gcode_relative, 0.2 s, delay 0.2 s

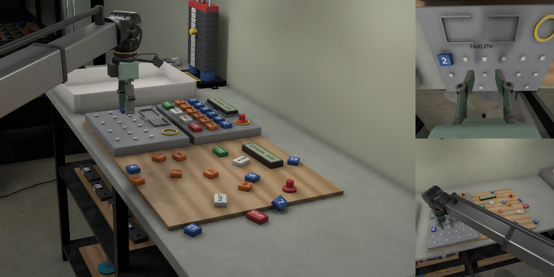R 720 624 87, 0 0 -100, -1 -100 0, 43. Base. Camera 169 -889 618, 44 82 -36, 89 -46 3

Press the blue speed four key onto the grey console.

G91 G1 X-13.3 Y-41.4 Z-0.2 A0.1 B0.0 C0.9 S43.3
